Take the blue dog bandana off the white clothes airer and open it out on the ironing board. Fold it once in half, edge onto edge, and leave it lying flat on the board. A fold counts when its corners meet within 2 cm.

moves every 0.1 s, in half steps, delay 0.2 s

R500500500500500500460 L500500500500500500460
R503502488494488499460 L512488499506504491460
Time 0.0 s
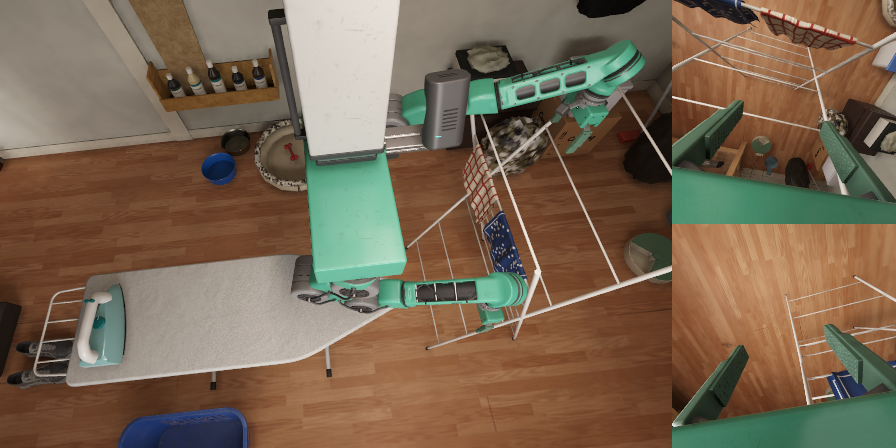C563 R594786316500600500490500600104e506759325 L655716428500600500490500600104e566683436

R507506470483470498460 L530466497513512478460
R513510448472450496500 L548442494524522462500
R518514434464432495500 L558424491533532450500
R523516428459422499460 L554416489542544446460
R528514431458420501460 L544412489547554449460
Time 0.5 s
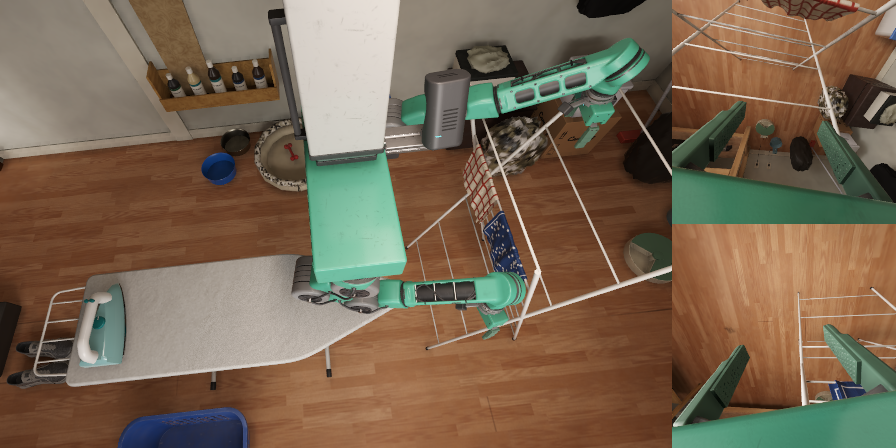C563 R596788307505599484460517590094e506761325 L663706427524596513503486599089e566689432

R533510437458422504461e481512502 L531416491555556456467
R534510442456426505500 L518420491561556461500
R533508447456430508500 L506430491566552468500
R537506449454432509500 L497428490571550471500
R538504454453436511500 L489436488573544475500
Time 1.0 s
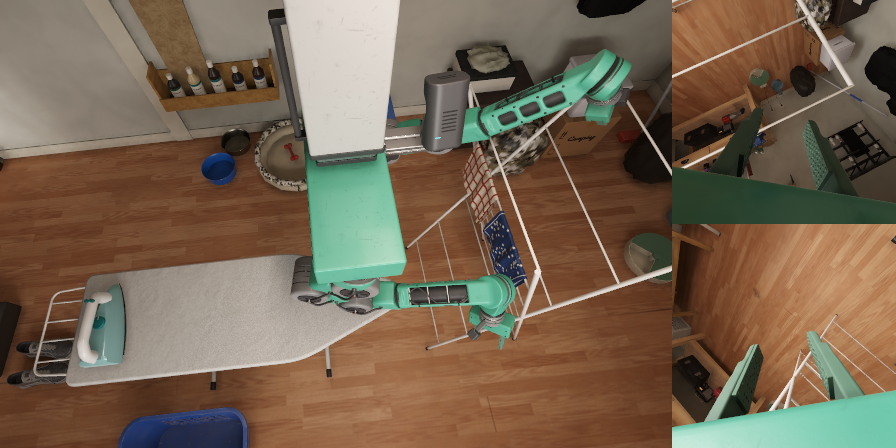C563 R603791293519590460417537543054e502765326 L670687425563572530530442576048e563702425

R537504457451440512500 L479440488578540476500
R539500458450442513500 L468444487583534477500
R539496458448444514500 L459446486583528477500
R538494461447446513500 L452454483583522477500
R538492464445448514500e475500504 L444454482586518478500
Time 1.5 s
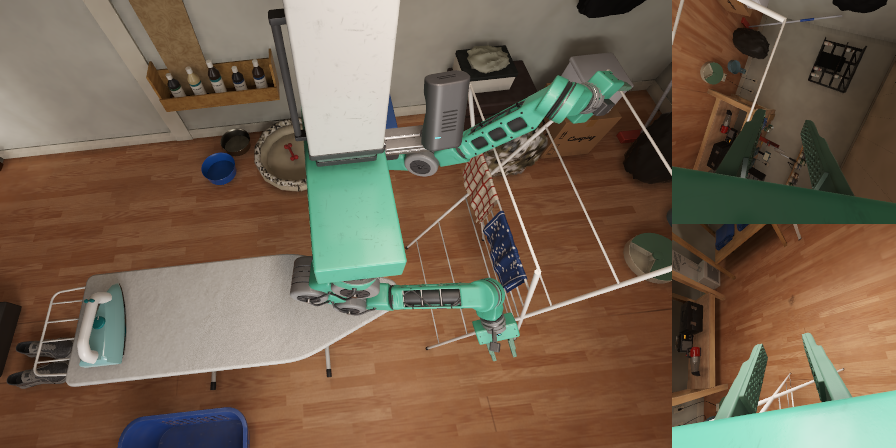C563 R614791280540570440408529473046e497769326 L664670421588528538529404502047e553726419

R536492468442450513500 L434460482588510476500
R537488472440454513500 L424462480586504475500
R535488476435454514500 L413472475587500472500
R534484482434456515500 L404474472585496470500
R530484487434456515500 L399482469584492469500
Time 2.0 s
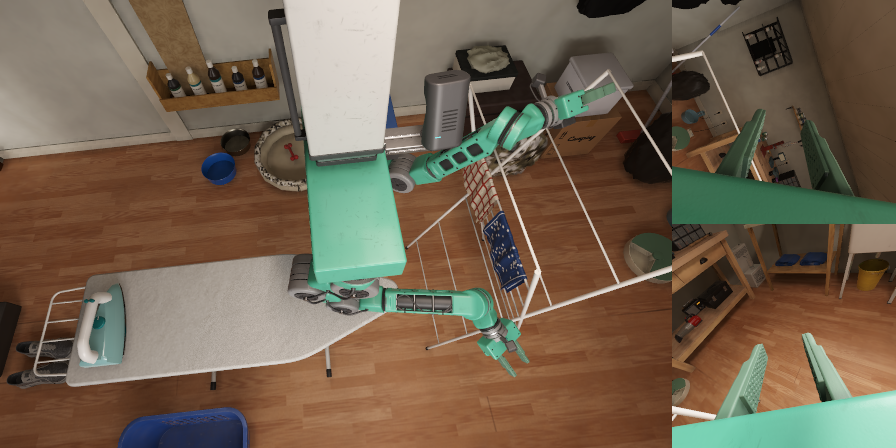C563 R623788273560543433428492431046e492770327 L646659416592481533509427432047e539749419

R530484493432456513500 L391490462585490466500
R525488503431458515500 L389502456582490463500
R522490513429458516500 L384512450582490463500
R520494523429456516500 L384528442582490463500
R515498529429454516500 L385544437582490463500
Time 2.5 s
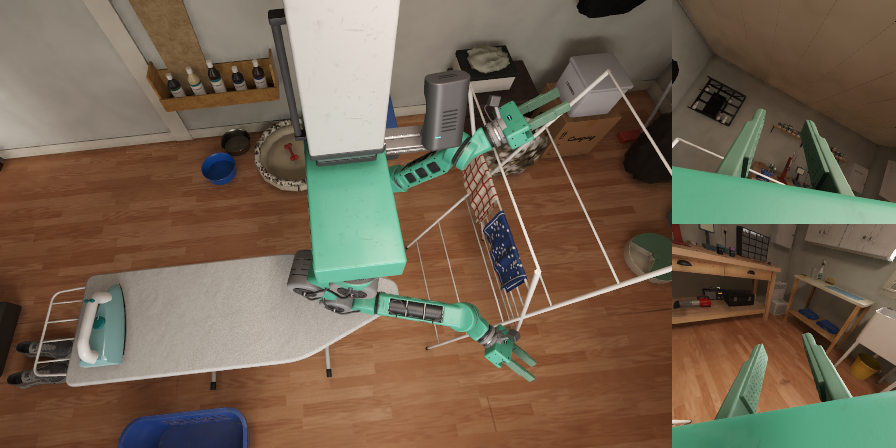C563 R630785272579516441457446428046e488772329 L621657407580442513503483402047e521766426

R509504538429454516500 L397566433583490464500
R505508546429452516500 L407584430586490468500
R499514551429452516500 L423606431587490472500
R491518554432452516500 L440624437585488476500
R483520558434454515500 L462640446582488478500
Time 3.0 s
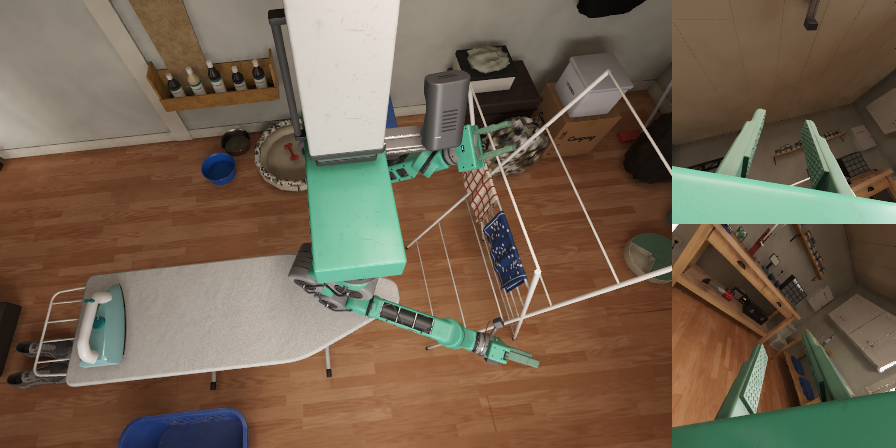C563 R633786281596501472490407465046e485774332 L594671391561427469517551416047e494779441

R479520558434454512500 L477650457582486478500e422502526
R473522558438456507500 L493658470577484482500
R471520557441456505500 L501662482572484483500
R468518557443456501500 L510662493570484483500
R468512554444458495500 L517656502567482479500
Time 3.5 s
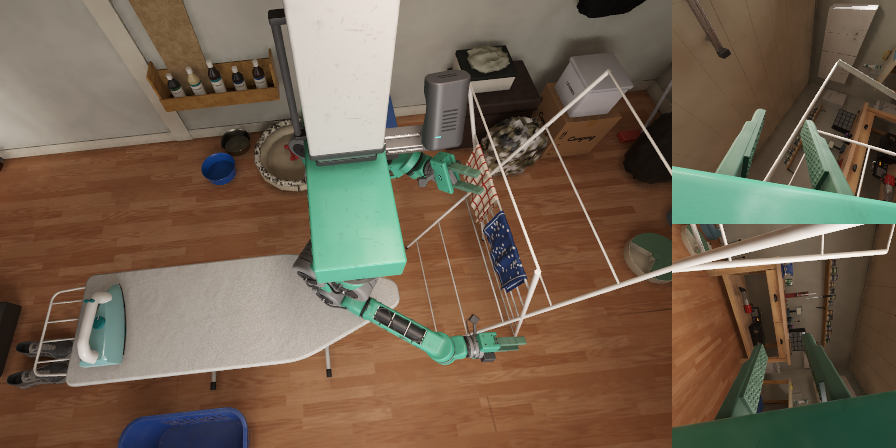C563 R627791295599505509503402521046e484776336 L586707380557453433538588470047e472780450

R465512554443458491500 L521658512566482478500
R464510555444458489500 L523656518563484477500
R465510557448458484500 L525650523560484477500
R465508559448456477500e510498497 L528648527561484474500
R466508561448456471500e512502493 L529646531561484471500e492498496
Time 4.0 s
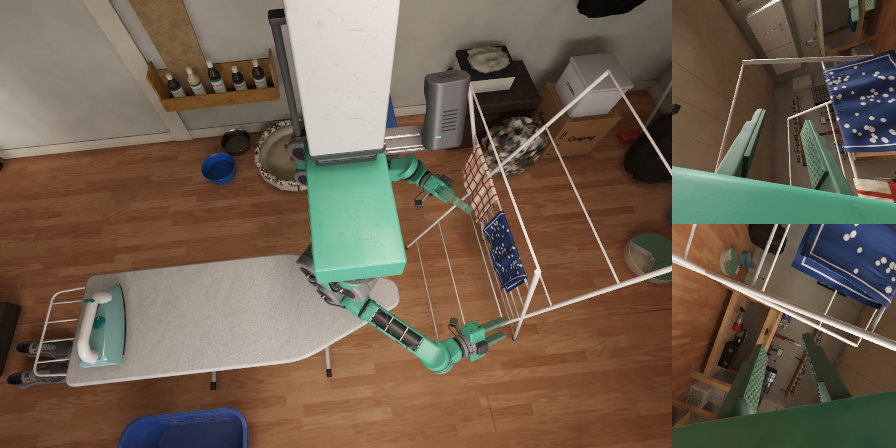C563 R618795310590512542479427565046e485778338 L591750382563486424555577531047e461781449

R467508560450454467500e506500495 L530646533561484469500e492504493
R471510562455456464500e515512486 L531644534560484467500e495504496
R476510561461456462500 L530632533557486467500
R481510554468462464500 L527614529551488471500
R484508542473470471500 L522592523542490476500
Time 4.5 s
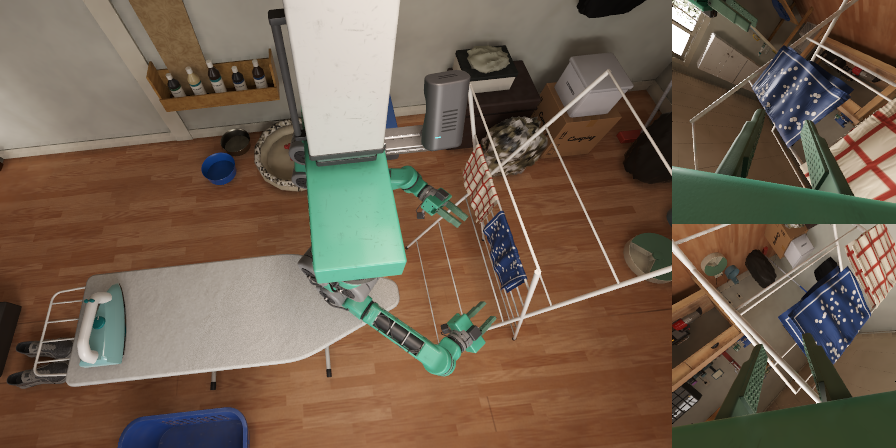C563 R610797323574512566441465573046e487779337 L597782390571505430563539567047e459781448

R489506526484482482500 L514556515526494485500
R494504512 L505526506
R498500504499498498500 L501504502502498499500
R500498500
hold
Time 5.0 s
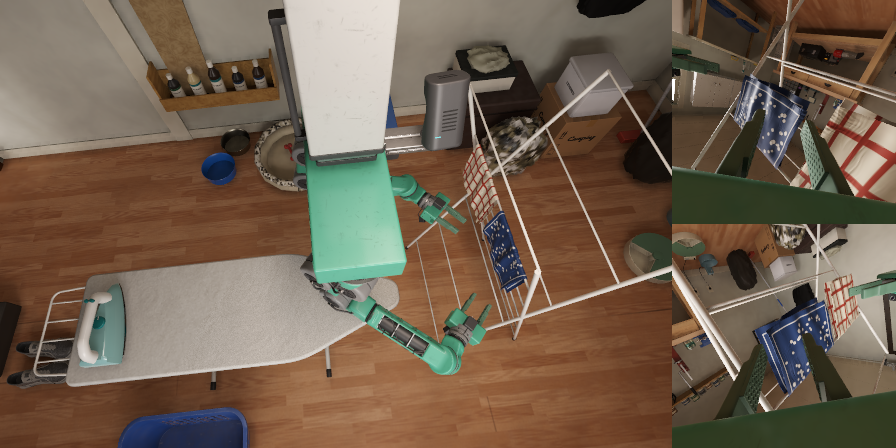C563 R607799331563511577424489564046e489781334 L601799394576511436563511577047e460783447

hold
R503500500 L503498500
R514500509500500497500 L516496498501500494500
R530498517501500492500 L534494495501500492500
R547496525502500486500 L551492491502500486500
R555494529502500483500 L560488490502500483500
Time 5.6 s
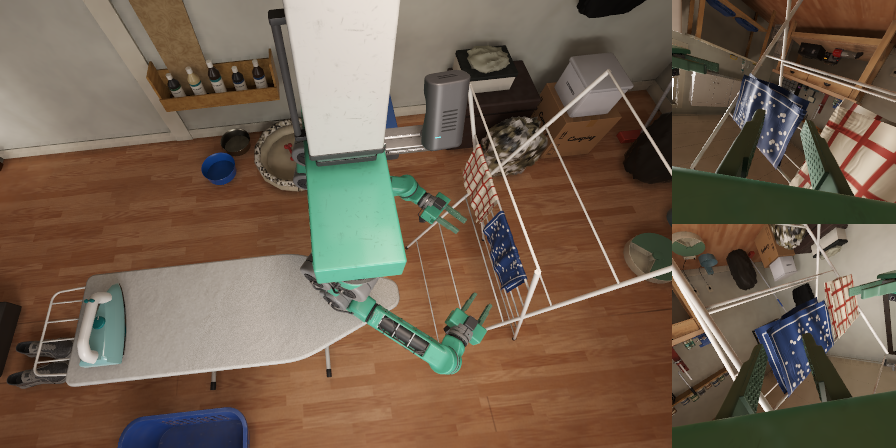C563 R608799331563511577424490564046e489781334 L602798394577510436563510577047e461783447

R553494530502500483500 L559490488502500483500
R542496526502500486500 L549492488502500486500
R531498521 L536498488501500492500
R523500520500500497500 L526498485
R516498518499500498500 L517500480
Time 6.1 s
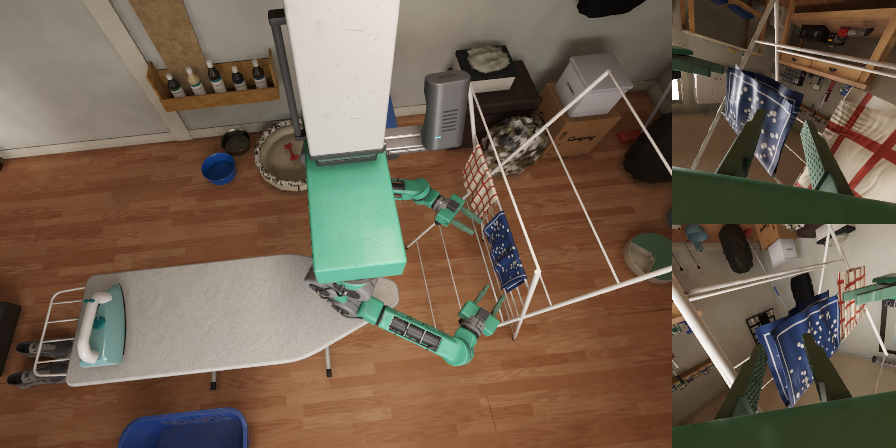C563 R620797338563501577423498563046e495783329 L616796391577501436564501577047e473788446

R506500518 L509500476
R499500516 L503502475
R498502517 L502500473
R503500518 L508500477
R509500518 L513500480
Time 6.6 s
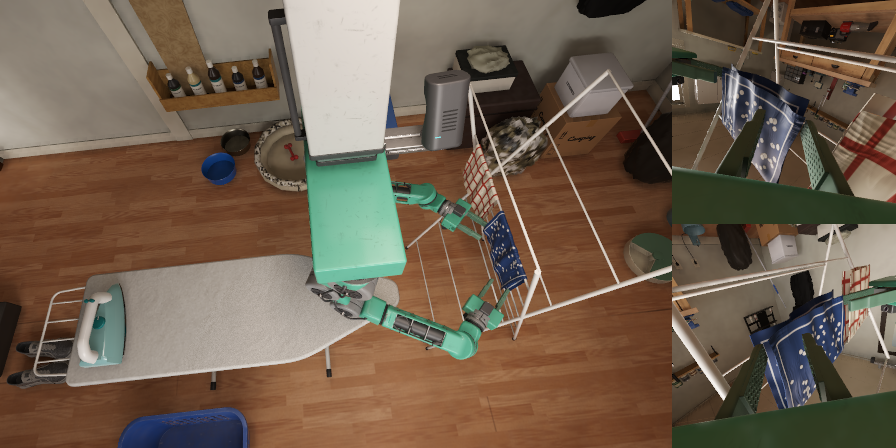C563 R623797343563500577423500563046e496783328 L620796386577500436564500577047e479789446

R516498518 L519500488
R519500518 L521500494
R518500514 L519500498
R513500510 L513500500
L507500500
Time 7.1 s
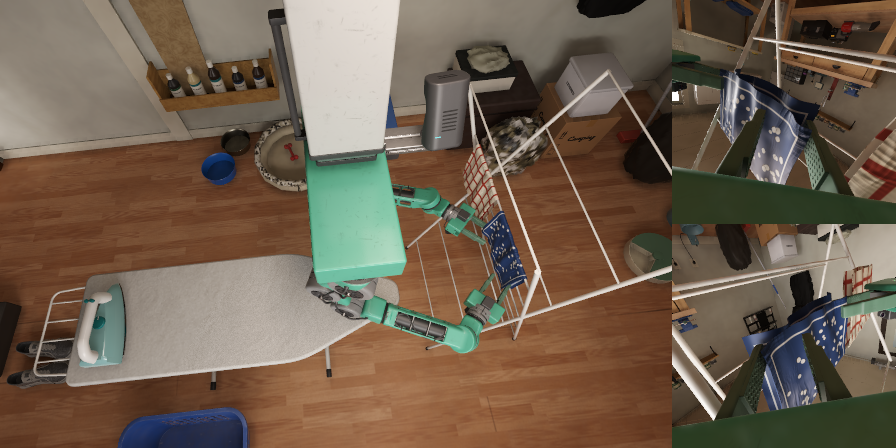C563 R627797348563500577423500563046e497784327 L624796382577500437563500577047e484789445

R503502500 L503500500
R500502500
R500500500500500500460 L500500500500500500460
R500500500500500500460 L500500500500500500460
R500500500500500500460 L500500500500500500460
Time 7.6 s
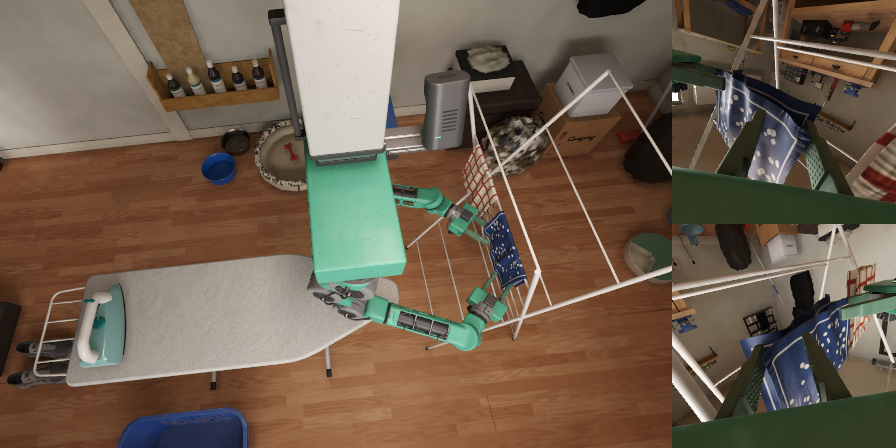C563 R628797349563500577423500563046e498784327 L625796382577500436564500577047e485789445

hold
R500500500500500500460 L500500500500500500460
R500500500500500500464 L500500500500500500465
hold
hold
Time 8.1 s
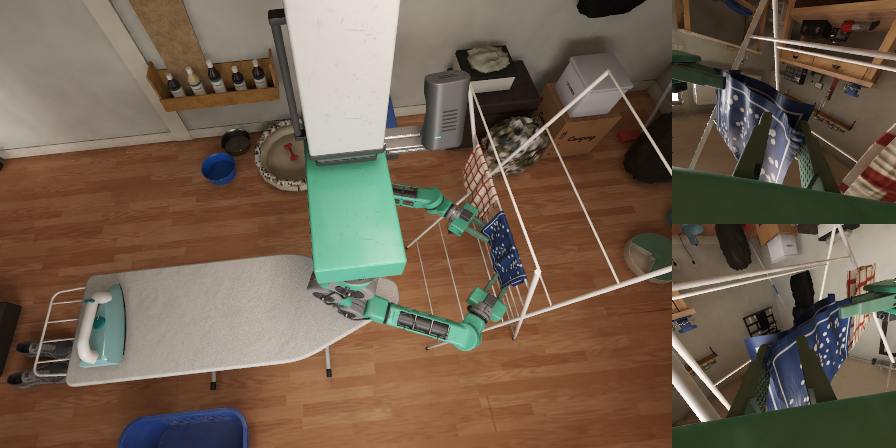C563 R628797349563500577423500563023e498784327 L625796382577500436564500577022e485789445

hold
hold
hold
hold
hold
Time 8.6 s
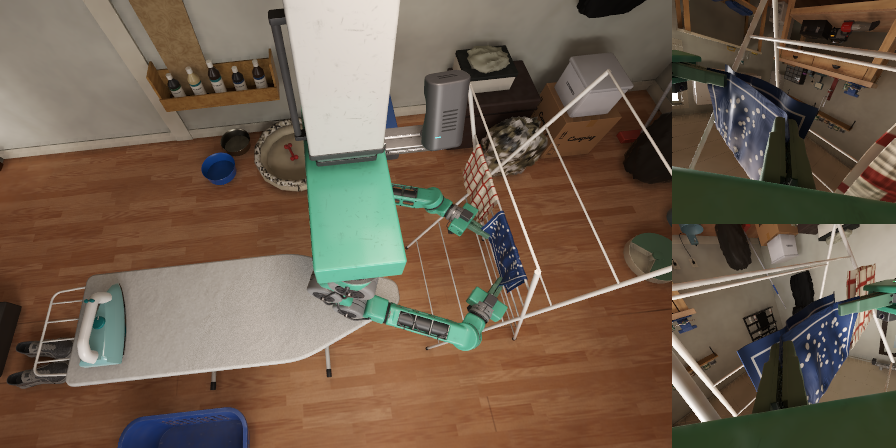C563 R628797349563500577423500563002e498784327 L625796382577500436564500577002e485789445

hold
hold
hold
hold
hold
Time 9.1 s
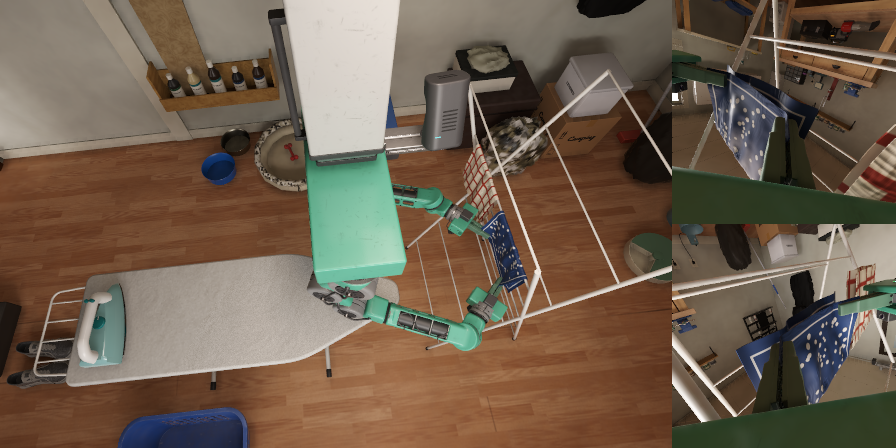C563 R628797349563500577423500563002e498784327 L625796382577500436564500577002e485789445

R478490497499500506500 L476490498498500504500
R452478496498500511500 L452478496497500510500
R424468492499500516500 L422470494499500516500
R411460492499500518500 L412462494497500520500
R407450493498500521500 L407452493497500522500
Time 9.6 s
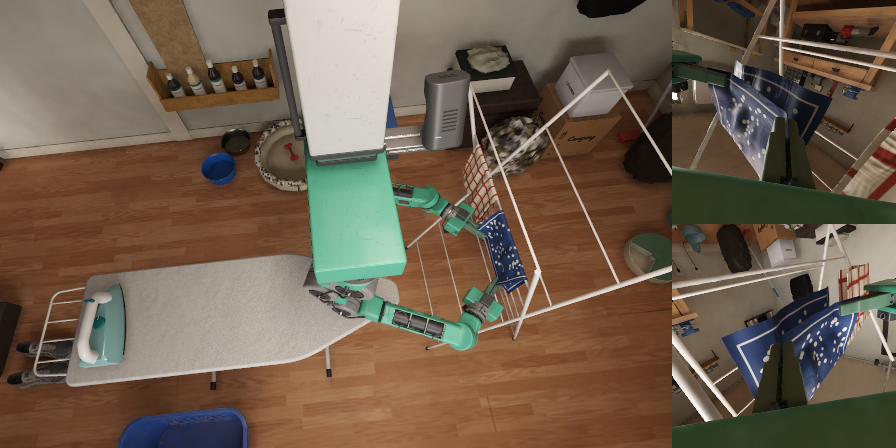C563 R622795348563504577423496563002e494783328 L619794381577503436563503577002e481788446

R410444493498500524500 L411446492497500522500
R420434493498500527500 L418436492498502527500e447464533
R427426493499498528500e464480532 L427428493497502530500e461468527
R435420494499498528500e481500524 L436422495497500530500
R438416494498498527500e494510519 L439420496496500528500e484476522
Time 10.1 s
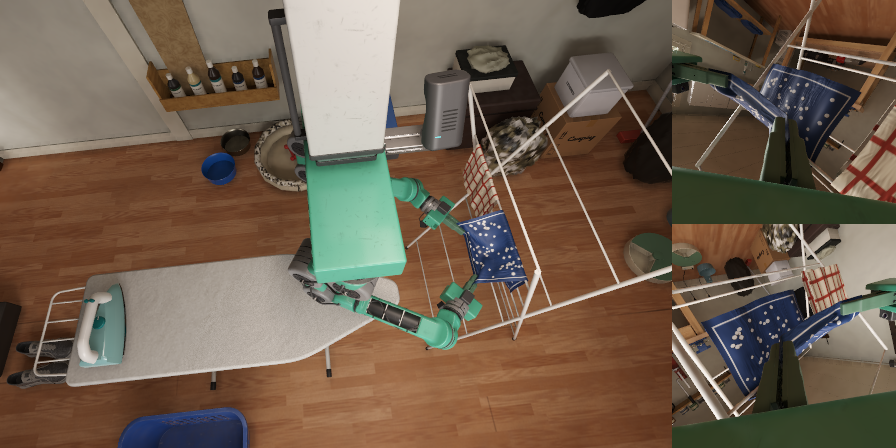C563 R598779346561520577426480564002e475774339 L595778379574519436561519577002e461778455

R441412495498498527500e508512511 L441416495496500528500e496488515
R444410495499498528500e521510502 L444414495496500528500e509490508
R451408495497498530500e534504489 L449410496497500530500e524494499
R455404497497498530500 L455406497497500530500
R464402495497500530500e561494464 L465406497497500530500e566508468
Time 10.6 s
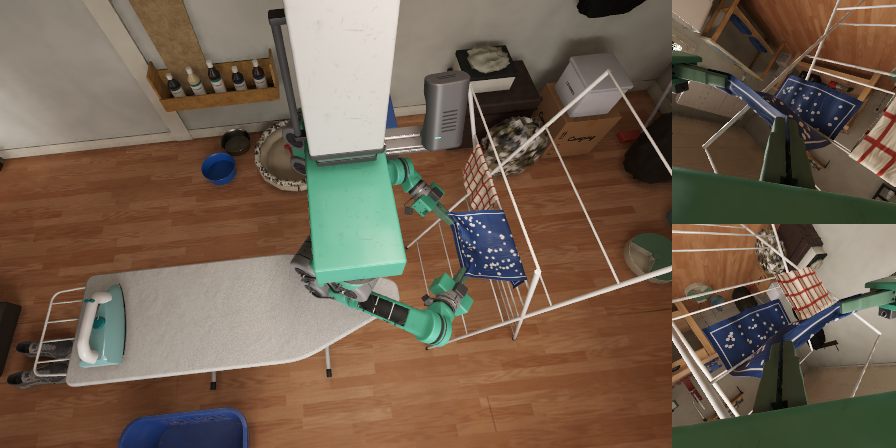C563 R584759345555533576432466564002e475775342 L582759378569533435555534576002e460775458

R469400496497500530500 L468404497497500530500
R475400497498498527500 L475402497499500528500
R478408497498498527500 L476412498498502527500
R482424499498500521500 L480426500498500521500
R486442498499500516500 L486446501499500516500
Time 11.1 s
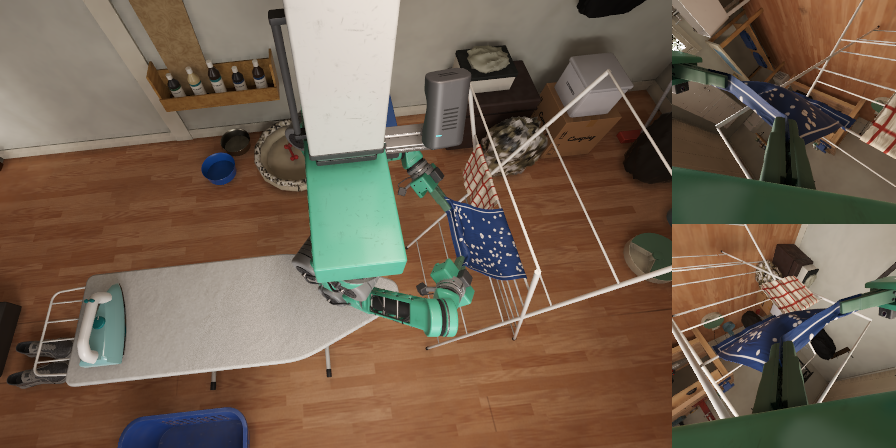C563 R576735344545548576441452565002e489772334 L573735377559547435545548575002e476773451

R492468499e519480488 L493470500500500510500
hold
hold
L498500501
hold
